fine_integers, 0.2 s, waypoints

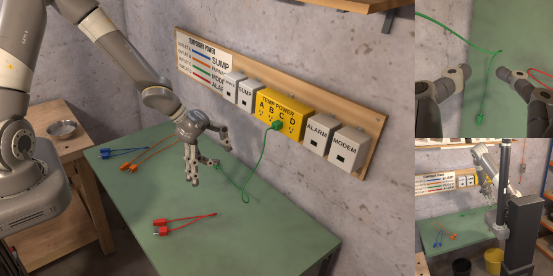R 611 -80 281, 52 -43 -74, -84 -11 -53, 35, tips 0 -30 176, 30 125 156, 0 28 178, -30 125 156. Camera 150 -733 887, 44 70 -57, 84 -54 -1
61110,-7987,28075,-20009,20501,-10983,3459,0,-3004,17606,3034,12514,15639,0,2785,17775,-3034,12520,15649

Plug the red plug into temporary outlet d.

58886,-7755,26475,-22507,19953,-8572,3494,0,-2999,17614,3034,12520,15632,0,2714,17762,-3034,12589,15638
